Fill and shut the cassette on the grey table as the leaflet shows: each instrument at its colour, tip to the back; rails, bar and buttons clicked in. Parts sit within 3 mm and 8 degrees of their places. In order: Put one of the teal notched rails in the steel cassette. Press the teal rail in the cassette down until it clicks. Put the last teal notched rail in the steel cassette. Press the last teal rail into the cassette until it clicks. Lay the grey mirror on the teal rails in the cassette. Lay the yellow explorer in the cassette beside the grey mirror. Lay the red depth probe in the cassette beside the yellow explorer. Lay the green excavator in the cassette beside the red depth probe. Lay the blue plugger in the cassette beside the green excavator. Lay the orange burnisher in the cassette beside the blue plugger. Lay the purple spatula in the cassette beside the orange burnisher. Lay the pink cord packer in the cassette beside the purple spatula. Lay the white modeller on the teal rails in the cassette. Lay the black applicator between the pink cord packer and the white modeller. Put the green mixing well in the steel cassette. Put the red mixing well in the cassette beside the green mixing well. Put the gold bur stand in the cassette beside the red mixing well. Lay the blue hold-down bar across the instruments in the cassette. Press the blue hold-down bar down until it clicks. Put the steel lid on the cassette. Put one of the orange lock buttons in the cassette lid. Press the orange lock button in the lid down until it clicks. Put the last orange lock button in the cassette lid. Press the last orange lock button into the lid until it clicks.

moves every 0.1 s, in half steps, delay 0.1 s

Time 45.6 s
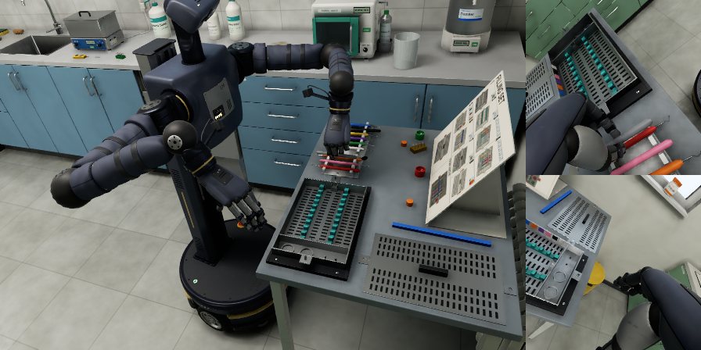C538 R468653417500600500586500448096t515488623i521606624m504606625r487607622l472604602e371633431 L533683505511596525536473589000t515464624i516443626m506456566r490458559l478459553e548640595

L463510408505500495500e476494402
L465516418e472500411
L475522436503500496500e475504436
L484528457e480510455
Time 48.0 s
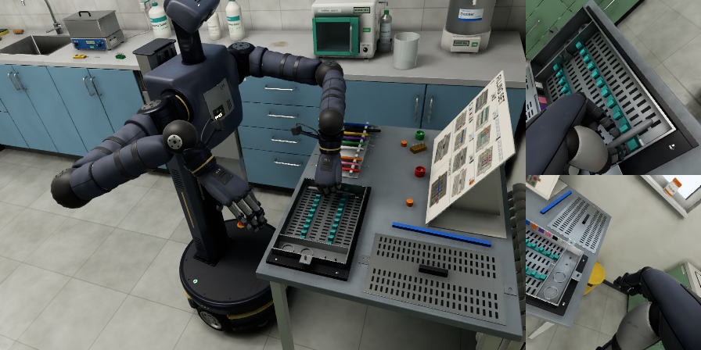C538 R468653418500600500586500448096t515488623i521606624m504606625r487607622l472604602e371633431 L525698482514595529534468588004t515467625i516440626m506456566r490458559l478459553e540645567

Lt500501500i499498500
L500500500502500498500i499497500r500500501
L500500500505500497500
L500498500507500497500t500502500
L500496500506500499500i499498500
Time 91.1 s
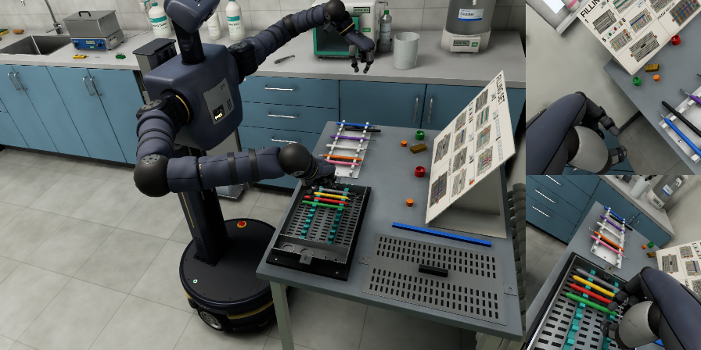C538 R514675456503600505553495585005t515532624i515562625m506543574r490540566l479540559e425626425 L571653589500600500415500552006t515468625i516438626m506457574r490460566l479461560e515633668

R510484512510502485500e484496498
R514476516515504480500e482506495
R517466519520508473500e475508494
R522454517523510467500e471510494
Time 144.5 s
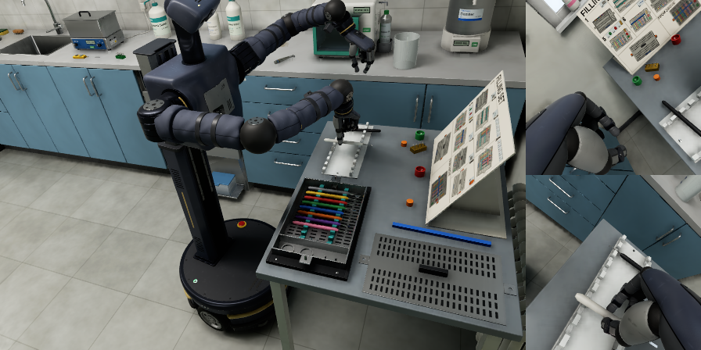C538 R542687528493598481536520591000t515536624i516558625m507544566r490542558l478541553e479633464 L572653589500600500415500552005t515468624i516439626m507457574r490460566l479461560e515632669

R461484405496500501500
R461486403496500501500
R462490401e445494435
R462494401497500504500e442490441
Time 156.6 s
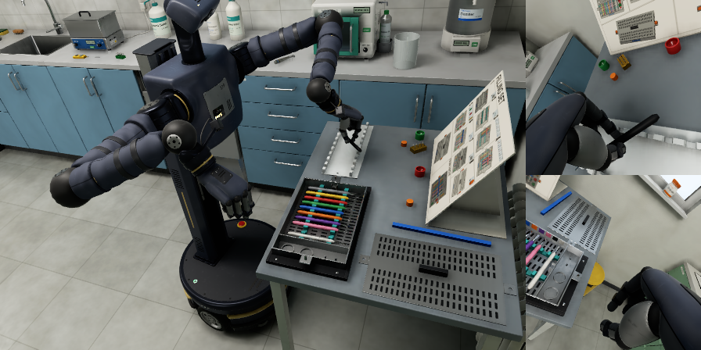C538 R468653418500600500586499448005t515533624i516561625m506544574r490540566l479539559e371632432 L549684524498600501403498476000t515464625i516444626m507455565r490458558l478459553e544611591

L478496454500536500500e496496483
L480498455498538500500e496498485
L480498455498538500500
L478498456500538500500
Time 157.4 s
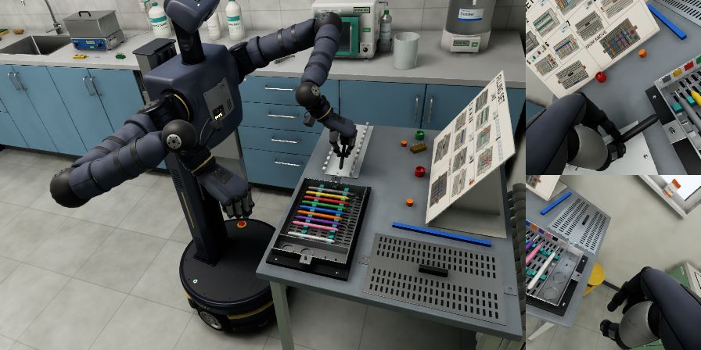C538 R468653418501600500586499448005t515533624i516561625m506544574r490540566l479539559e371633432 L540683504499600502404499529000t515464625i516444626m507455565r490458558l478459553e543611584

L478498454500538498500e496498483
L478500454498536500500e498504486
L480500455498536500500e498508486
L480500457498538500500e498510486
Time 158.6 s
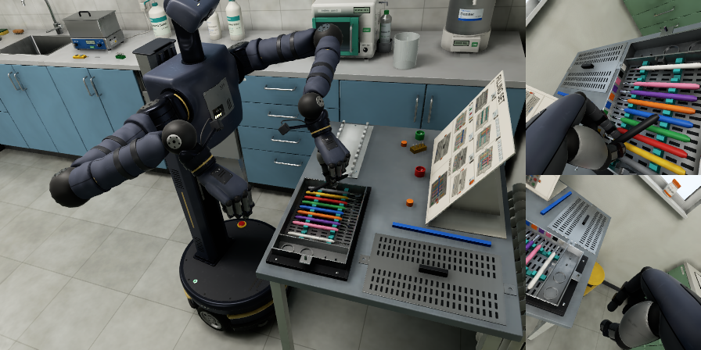C538 R468653418500600500586499448005t515533624i516561625m506544574r490540566l479539559e371632432 L526683474502600500460501592000t515464625i516444626m507455565r490458558l478459553e540616571

L478502454498538500500
L478502454498536500500
L480504455498536500500
L480504455498538500500
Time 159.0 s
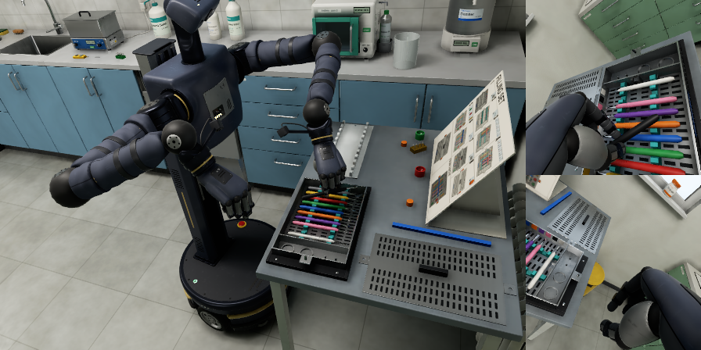C538 R468653418501600500586499448005t515533624i516561625m506544574r490540566l479539559e371632432 L521684464502600499488501599000t515464625i516444626m507455565r490458558l478459553e538620565

L478504456500538500500
L478506456500538500500
L478506454498538500500
L477508450498532500500e467552451
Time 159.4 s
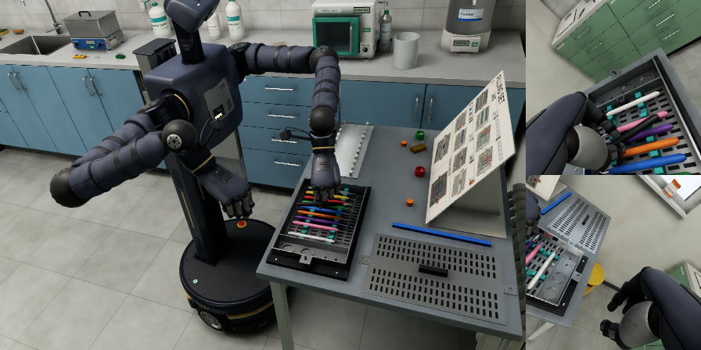C538 R468653418500600500586499448005t515533624i516561625m506544574r490540566l479539559e371632432 L516685452501600498520501598000t515464625i516444626m507455565r490458558l478459553e533631553

L477512450498526500500
L481520461498518498500
L486522472498508498500
L494526485
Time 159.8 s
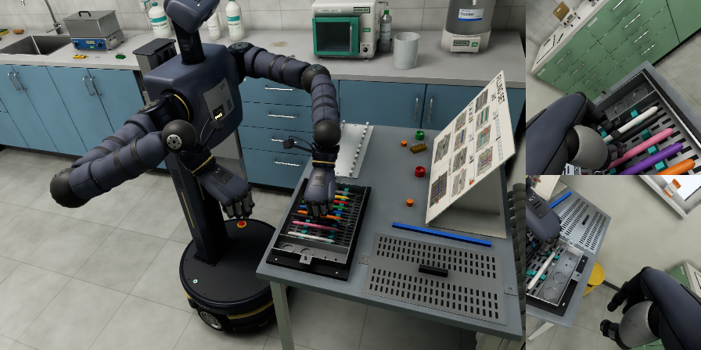C538 R468653418500600500586499448005t515533624i516561625m506544574r490540566l479539559e371632432 L512689442501600497537502593000t515464625i516444626m507455565r490458558l478459553e524639544

L501524496
L502516502500500500500
L500504502
hold
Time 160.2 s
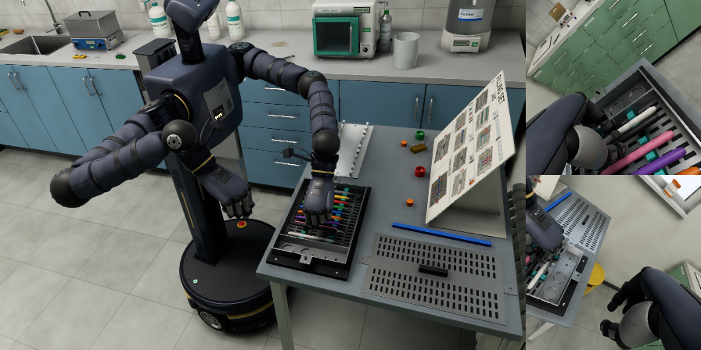C538 R468653418500600500586499448005t515533624i516561625m506544574r490540566l479539559e371632432 L511693441502600497537502593000t515464625i516444626m507455565r490458558l478459553e524641543

hold
L500504500
L500512500498498498500
L498514500
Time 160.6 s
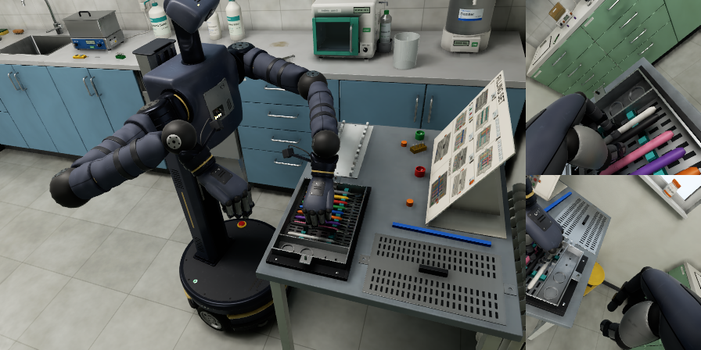C538 R468653418501600500586499448005t515533624i516561625m506544574r490540566l479539559e371632432 L511693441502600497537502593000t515464625i516444626m507455565r490458558l478459553e524641543

L500510500
L500506500
L500506500t500494498i501506498
Lt500498499i500502499
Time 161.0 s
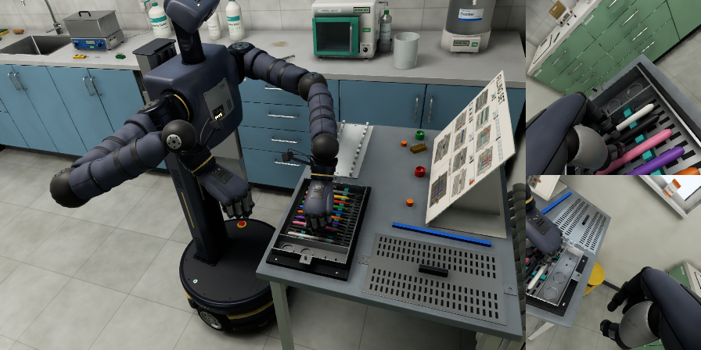C538 R468653418500600500586499448005t515533624i516561625m506544574r490540566l479539559e371632432 L511696441503600496536503593000t515464625i516444626m507455565r490458558l478459553e524643543

Lt500501500i500499500
Lt500502500i500498500
Lt500503500i499497500
Lt500505500i499496500
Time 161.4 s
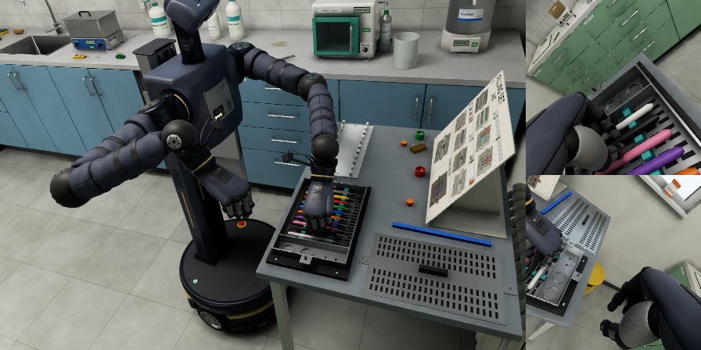C538 R468653418500600500586499448005t515533624i516561625m506544574r490540566l479539559e371632432 L511696441503600496536503593002t515465625i516442626m507455565r490458558l478459553e524643543

Li499495499m500501503r500500502l500500502
Lt500505500m500501504
Lr501503504l501502503
Lt500505500r500502504l501502503
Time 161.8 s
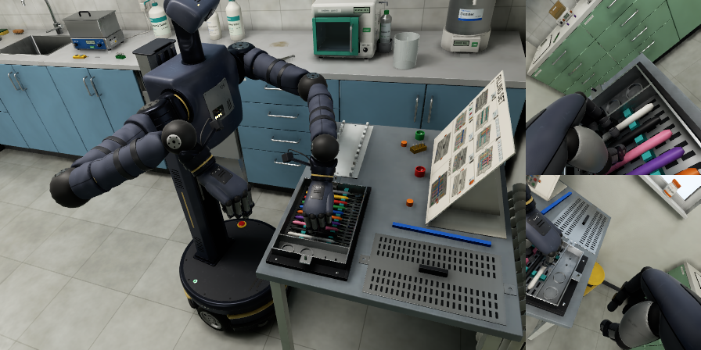C538 R468653418501600500586499448005t515533624i516561625m506544574r490540566l479539559e371632432 L511696441503600496536503593004t515467624i516439625m507456568r490458560l478459555e524643543

Lt500505501m500500502l501501504
L500500500t500505501r500500502
L500498500m499500502r500500502l500500502
L500496502t500505501i499497501m499500502
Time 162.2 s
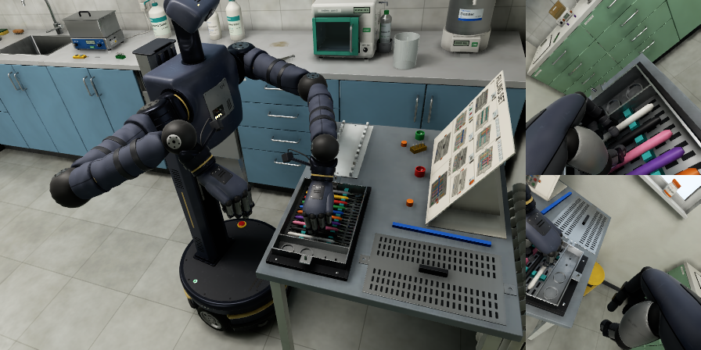C538 R468653418501600500586499448005t515533624i516561625m506544574r490540566l479539559e371632432 L511696441503600496536503593005t515468624i516439625m507456570r490460564l479461558e523643543

L500494502t500505501m500500502
Lm500500502r500499501
Lm500500502
Lt500503501i500502500
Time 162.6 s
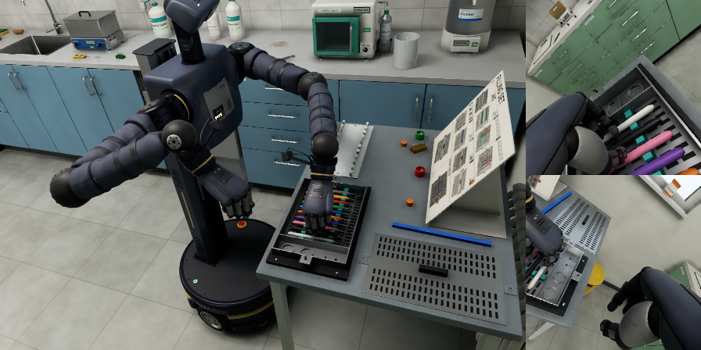C538 R468653418501600500586499448005t515533624i516561625m506544574r490540566l479539559e371632432 L511695441503600496536503593009t515470624i515436626m506457573r490460565l479461559e524642543

hold
L500498500t500502501
L500490500
L500478500
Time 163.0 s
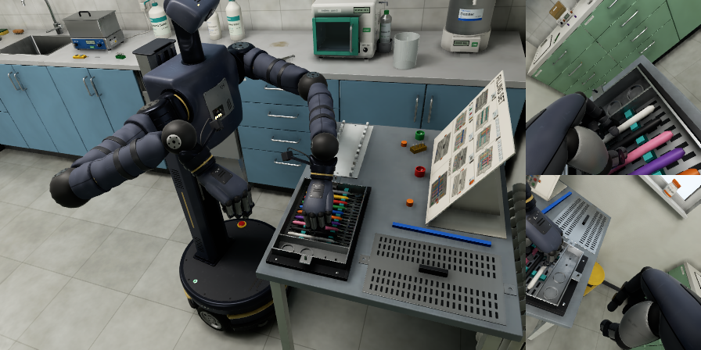C538 R468653418501600500586499448005t515533624i516561625m506544574r490540566l479539559e371633432 L511694441503600496536502593009t515471625i515438626m506457574r490460566l479461559e524642543

L500460500t500497500
L500446502
L500446502t500496499e502466498
L500454500e499470496
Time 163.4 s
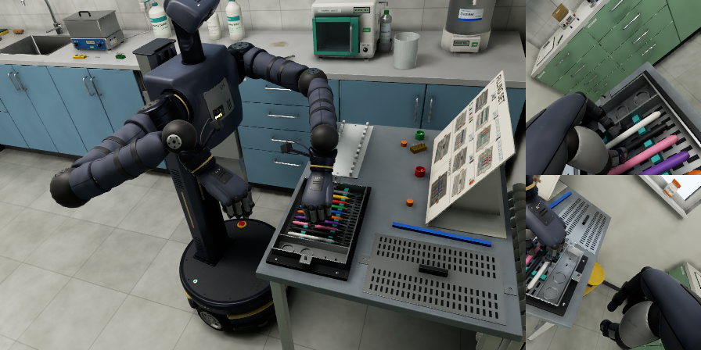C538 R468653418500600500586499448005t515533624i516561625m506544574r490540566l479539559e371632432 L511687441503600496536503593008t515470625i515438626m506457574r490460566l479461559e524638543

L500474500e498480498
L500490500e500492500
hold
hold
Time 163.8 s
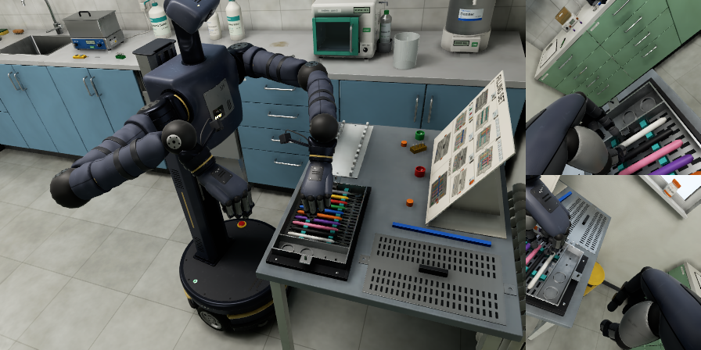C538 R468653418501600500586499448005t515533624i516561625m506544574r490540566l479539559e371633432 L511680441503600496536503593006t515468624i515438626m506457574r490460566l479461559e524634543

hold
B499500495
B497500486
B495500476
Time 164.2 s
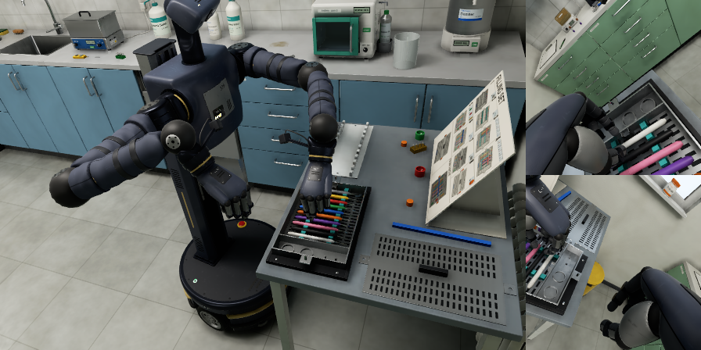C538 R466653417500600500585500447005t515533624i516561625m506544574r490540566l479539559e370633432 L510680440502600496537503593006t515468624i515438626m506457574r490460566l479461559e524634543

R494500499 B493500467
L496498499 B490500458
L496500499 B489501449
R496498501 B487501442
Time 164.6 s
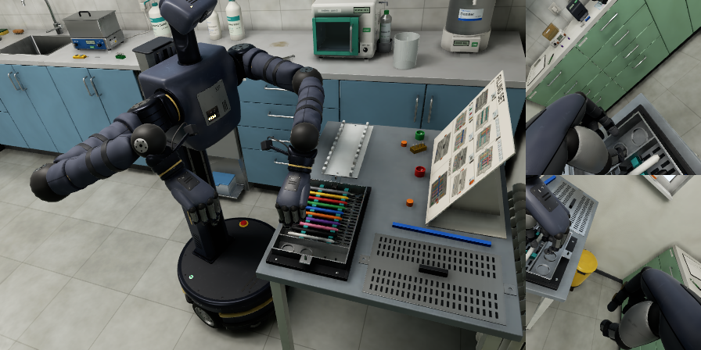C538 R443653415500600500577500437005t515533624i516561625m506544574r490540566l479539559e349633443 L489680432502600496549503587006t515468624i515438626m506457574r490460566l479461559e516634531

B486501437
L498498502 B485501432
B484501427
B483501424
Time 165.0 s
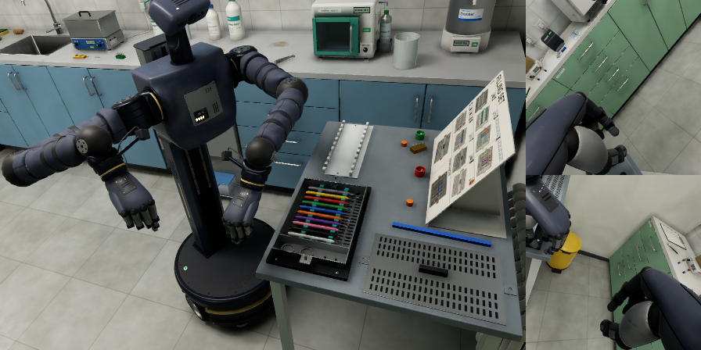C538 R411653417500600500565500424005t515533624i516561625m506544574r490540566l479539559e327633459 L459681425501600496564503577006t515468624i515438626m506457574r490460566l479461559e506634520

R500498502500502500500 B483501422
B483501421
L500500500 B483501422
B483501423
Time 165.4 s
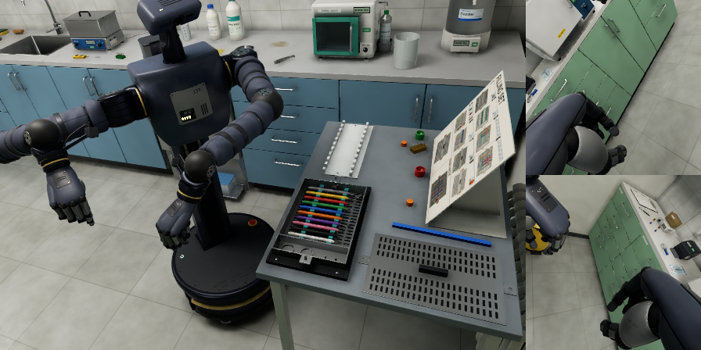C538 R365653431500600500541500409005t515533624i516561625m506544574r490540566l479539559e293633497 L414680425500600496582502557006t515468624i515438626m506457574r490460566l479461559e482634503

B484501426
B485501431
B486501436
B487501442
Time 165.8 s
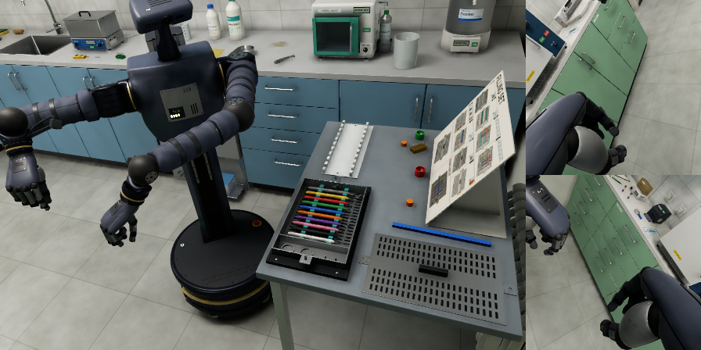C538 R332653450500600500520499402005t515533624i516561625m506544574r490540566l479539559e277633531 L379680435499600496593502537006t515468624i515438626m506457574r490460566l479461559e462634495

L504498501 B489501449
B491501458
R504500499 L504500499502500500500 B492501467
B494500476
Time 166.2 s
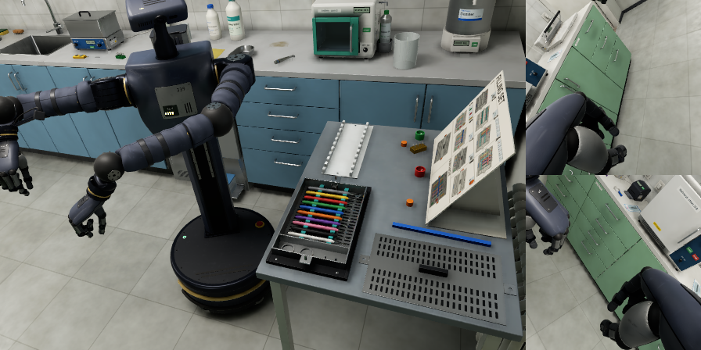C538 R316653465500600499508499400005t515533624i516561625m506544574r490540566l479539559e271633549 L360680443499600496597502526006t515468624i515438626m506457574r490460566l479461559e452634493

B497500485
R505500497 L504500499 B500500495
R503500496502498500500 B506500506
L503500496 B516501519
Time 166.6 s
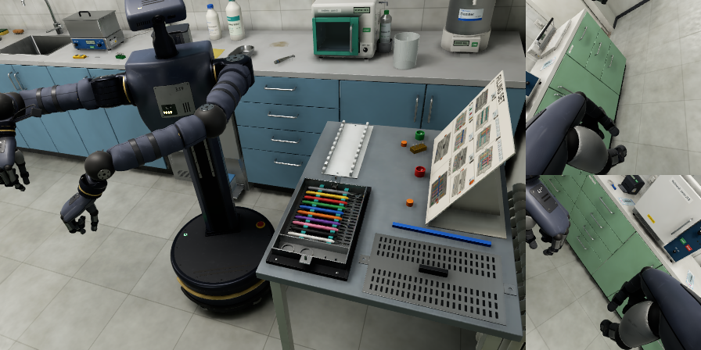C538 R312653469500600499505499400005t515533624i516561625m506544574r490540566l479539559e269633557 L356680446499600496597502522006t515468624i515438626m506457574r490460566l479461559e447634493

B527501530
R506504489 L505504491 B536501539
R505504491 B545502549
B552503560
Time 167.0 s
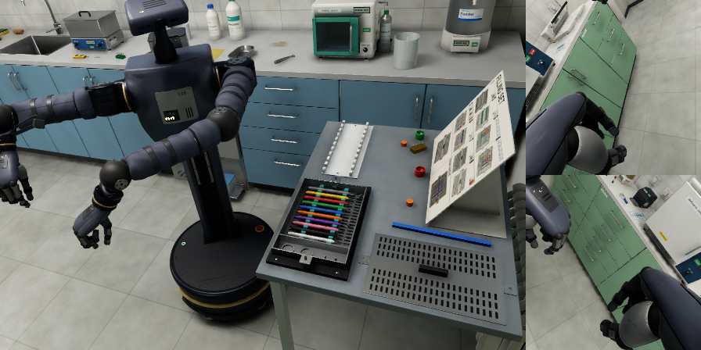C538 R330653441500600500518500402005t515533624i516561625m506544574r490540566l479539559e277633522 L376680425499600496594502535006t515468624i515438626m506457574r490460566l479461559e462634483

B557504566
R507498497 L506502499 B561504571
R506498499 B564504573
L504500501 B565504574
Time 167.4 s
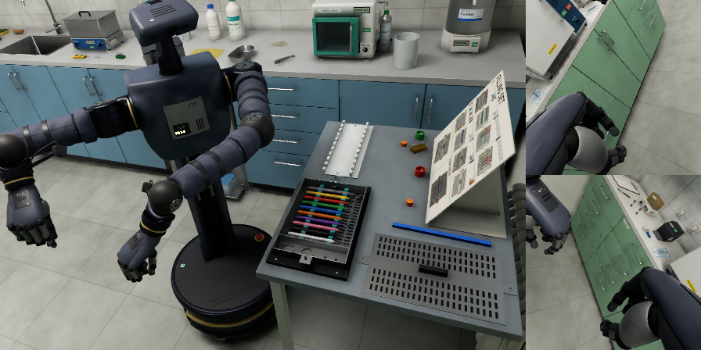C538 R363653407500600500537500407005t515533624i516561625m506544574r490540566l479539559e291632483 L411680399500600496585502552006t515468624i515438626m506457574r490460566l479461559e480634474

B564505574
B561504571
B556504563
R499498506498500500500 B549503557
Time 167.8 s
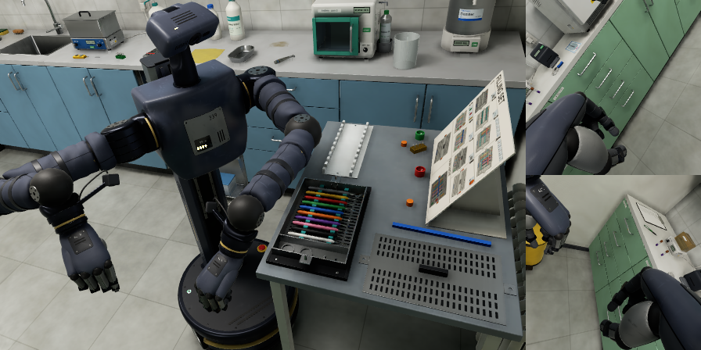C538 R410653374500600501556501417005t515533624i516561625m506544574r490540566l479539559e323632431 L459681377500600497572502569006t515468624i515438626m506457574r490460566l479461559e509634466

L495496503 B541503548
R493496505 B533502537
B523501525
B512501513
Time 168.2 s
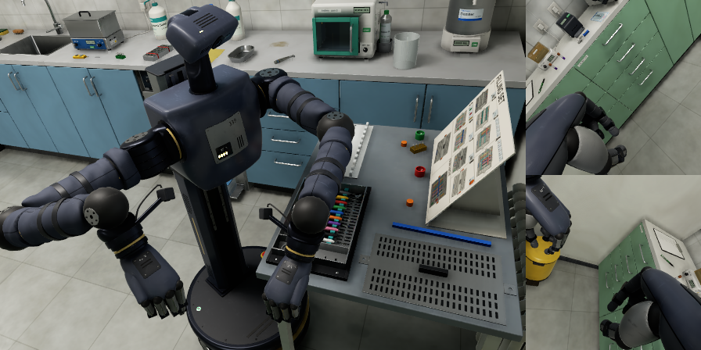C538 R442653359500600500568500426005t515533624i516561625m506544574r490540566l479539559e351632402 L490681369501600497561502579006t515468624i515438626m506457574r490460566l479461559e529634464

R491498505 L492496503
hold
R495498503
hold
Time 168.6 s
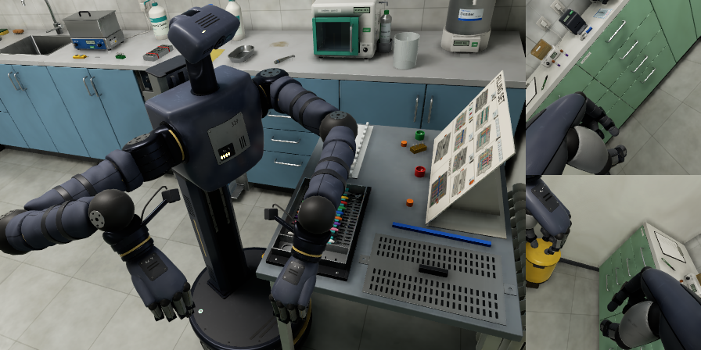C538 R443653359500600500568500427005t515533624i516561625m506544574r490540566l479539559e354633398 L491680369501600496561502579006t515468624i515438626m506457574r490460566l479461559e532634463

hold
hold
hold
hold
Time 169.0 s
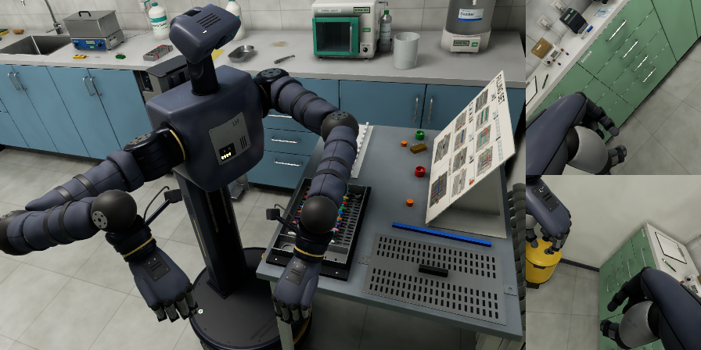C538 R444653358500600500568500427005t515533624i516561625m506544574r490540566l479539559e355633398 L492680369501600496560502580006t515468624i515438626m506457574r490460566l479461559e532634464

hold
hold
L505500505t500508500i500492500 B500500500
L508500513t500514500i500487500
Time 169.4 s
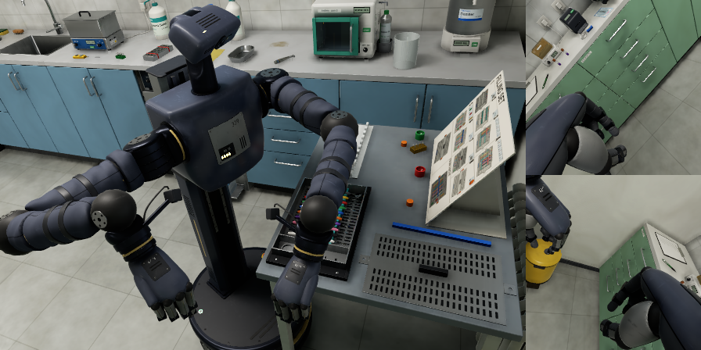C538 R444653358500600500569500427005t515533624i516561625m506544574r490540566l479539559e355633398 L492680369501600496560502580007t515469624i515437626m506456574r490460566l479461559e533634464

L518500527
L530500541
L542500559500498500500
L552500574e576488562
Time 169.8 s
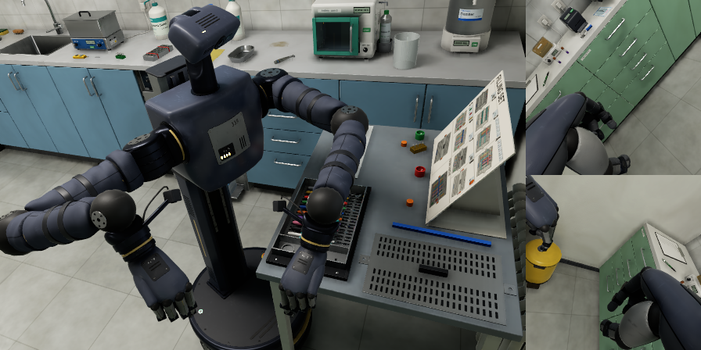C538 R444653358500600500569500427005t515533624i516561625m506544574r490540566l479539559e355633398 L497681376501600496560502580025t515481624i515425626m506456574r490460566l479461559e539634469

L559500583502498500500
L560500586502496502500
L560500588502496502500
L560500588502496500500e558494585
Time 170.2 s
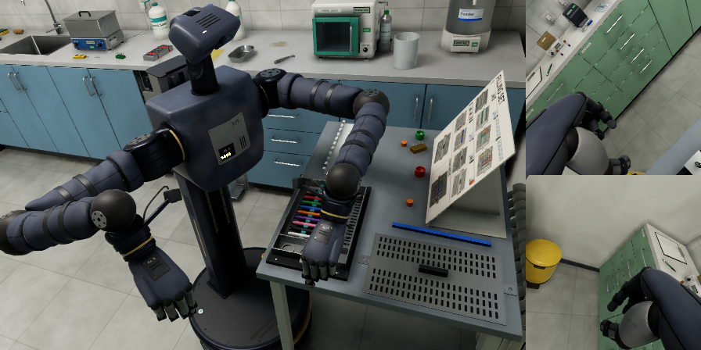C538 R444653358500600500569500427005t515533624i516561625m506544574r490540566l479539559e355633398 L510680394501600496558503582026t515482624i515425626m506456574r490460566l479461559e556632484

L560500588502496500500e550492586
L562500588502496500500e545500591
L562502588504496501500e539502595
L562500586504496501500e531500593
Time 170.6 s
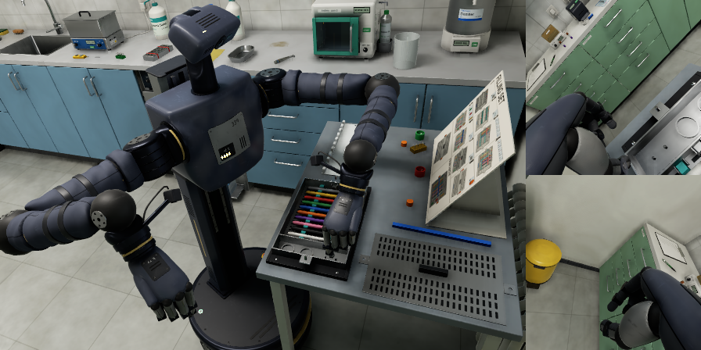C538 R444653358500600500569500427005t515533624i516561625m506544574r490540566l479539559e355632398 L525680416501600497555502584026t515482624i515425626m506456574r490460566l479461559e570632510

L562500586502496500500e525508595
L560500586502496500500e518504598
L560502588
L560500586502496500500
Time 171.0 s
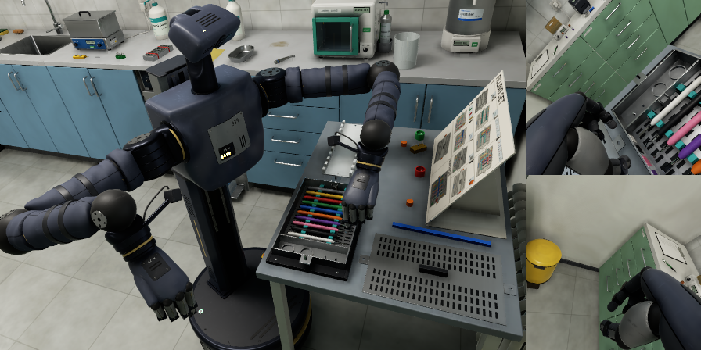C538 R444653358500600500568500427005t515533624i516561625m506544574r490540566l479539559e355633398 L539681435501600497552502585026t515482624i515425626m506456574r490460566l479461559e575633532

L562500586
L562502586502496502500
L560500586502496502500e485502593
L560500586502496500500e481500588
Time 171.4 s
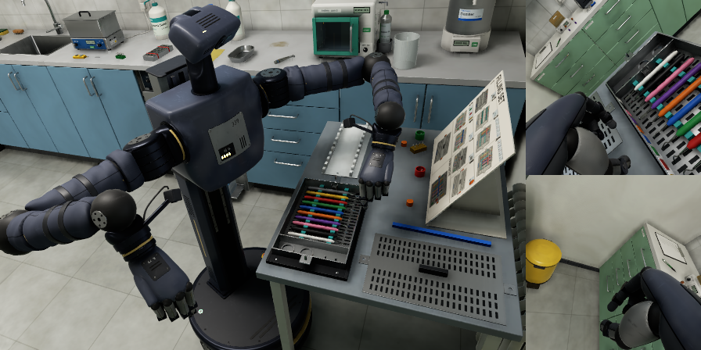C538 R444653358500600500569500427005t515533624i516561625m506544574r490540566l479539559e355633398 L552681454500600497549502587026t515482624i515425626m506456574r490460566l479461559e573635554

L560500588502496500500e474502585
L560500586502496500500e472502579
L560500586502496500500
L560502586502496500500
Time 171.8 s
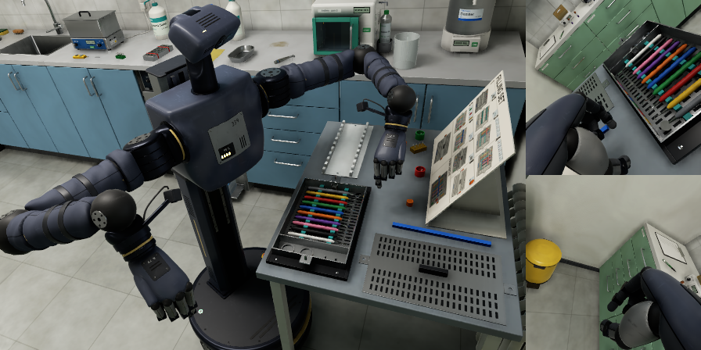C538 R444653358500600500569500427005t515533624i516561625m506544574r490540566l479539559e355632398 L564681471501600498547502588026t515482624i515425626m506456574r490460566l479461559e568635568

L560500586502496500500
L560500586502496500500
L560502586502496500500
L560502586502496500500
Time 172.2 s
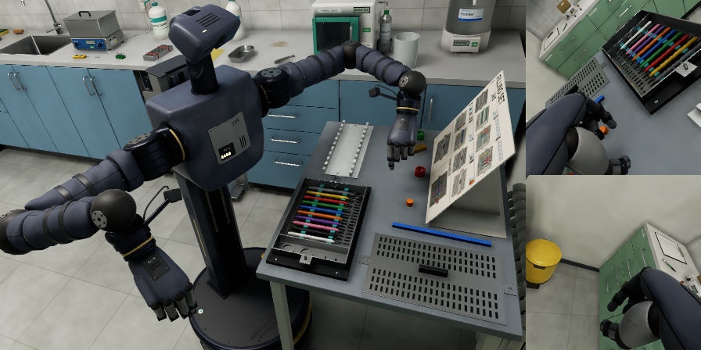C538 R444653358500600500569500427005t515533624i516561625m506544574r490540566l479539559e355632398 L577681490500600499544501590026t515482624i515425626m506456574r490460566l479461559e561635582

L560502586502496500500
L560502586
L562502586502496500500
L560502586502496500500
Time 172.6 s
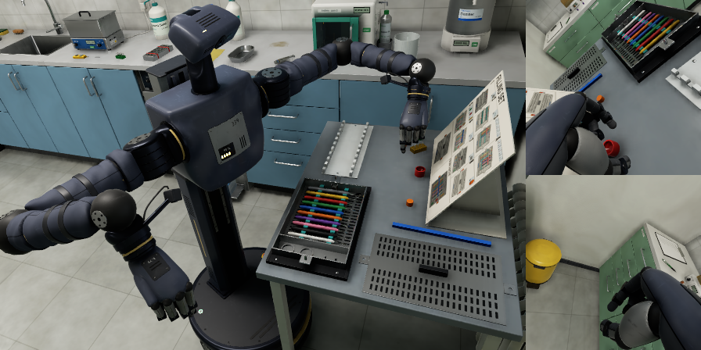C538 R444653358500600500569500427005t515533624i516561625m506544574r490540566l479539559e355632398 L591681509500600499542501591026t515482624i515425626m506456574r490460566l479461559e555635590

L560502586502496500500
L560504586502496500500
L559506583500496500500
L554506576
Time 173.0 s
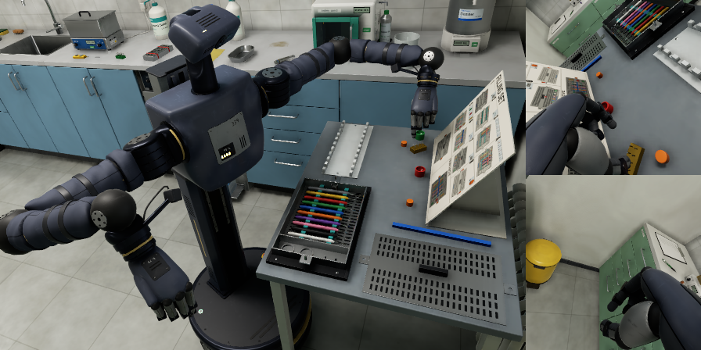C538 R444653358500600500569500427005t515533624i516561625m506544574r490540566l479539559e355632398 L604682528500600499539501592026t515482624i515425626m506456574r490460566l479461559e553635593

L547506565502498498500
L537506552
L525508536
L517508523
